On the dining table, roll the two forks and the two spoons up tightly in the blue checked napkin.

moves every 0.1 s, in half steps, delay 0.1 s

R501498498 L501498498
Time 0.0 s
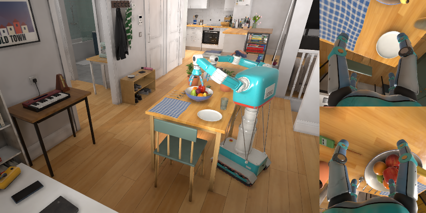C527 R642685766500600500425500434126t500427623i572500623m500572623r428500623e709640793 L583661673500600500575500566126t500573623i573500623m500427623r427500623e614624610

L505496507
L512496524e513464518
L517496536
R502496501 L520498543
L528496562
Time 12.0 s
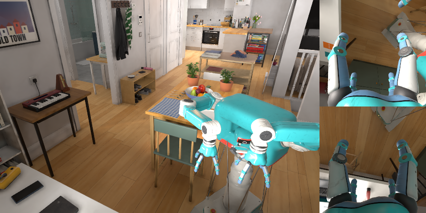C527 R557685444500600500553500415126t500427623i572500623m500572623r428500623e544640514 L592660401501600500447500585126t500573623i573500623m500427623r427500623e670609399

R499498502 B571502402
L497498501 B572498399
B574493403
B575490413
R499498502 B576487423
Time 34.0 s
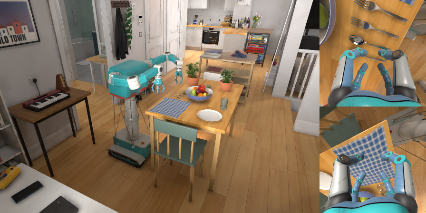C527 R500685684500600500512500599055t500466623i534500623m500534623r466500623e452643631 L556702786499599488417493444038t500526623i526500623m500474623r474500623e528646861

L481502463504518500500e526498468
L481502467505518498500e523492465
L482500470505516498500e520492470
L485498474505514498500e518490471
L488498480505512498500e515486472
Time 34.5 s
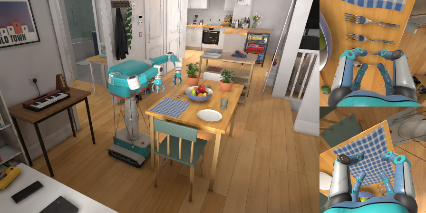C527 R500685684500600500512500599055t500466623i534500623m500534623r466500623e452643631 L551703776498600493409495458038t500526623i526500623m500474623r474500623e535645852

L489498483505512498500e513492475
L490496485505510498500e510490481
L490498490505508498500e509488480
L493496492504506497500
L495496493503504499500
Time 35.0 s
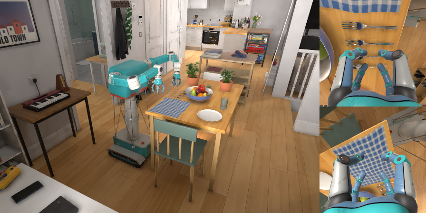C527 R500685684500600500512500599055t500466623i534500623m500534623r466500623e452643631 L549703772499600499406499467038t500526623i526500623m500474623r474500623e538641845

L496498498503504499500
hold
L497496501
hold
hold
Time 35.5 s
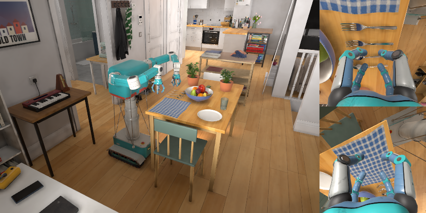C527 R500685684500600500512500599055t500466623i534500623m500534623r466500623e452643631 L548703772500600500405500469038t500526623i526500623m500474623r474500623e539641844

R476498481500490500500 L489510469500502500500
R454496459500480500500 L478522439498504499500e528512443
R439498440500472500500 L477532433500506500500
R434496437500468500500 L483536448
R433496442500470500500 L487542468498502499500
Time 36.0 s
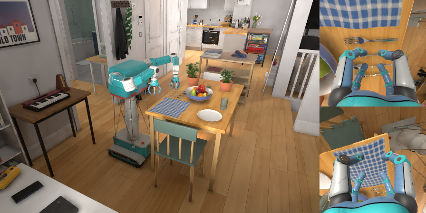C527 R490685674500600500495500600055t500466623i534500623m500534623r466500623e443643624 L544709761500600500404500473038t500526623i526500623m500474623r474500623e543644834

R439496445500472500500 L492540482498502499500
R445496450500476500500 L495524493
R454496459499480502500
R471498478499488502500
hold
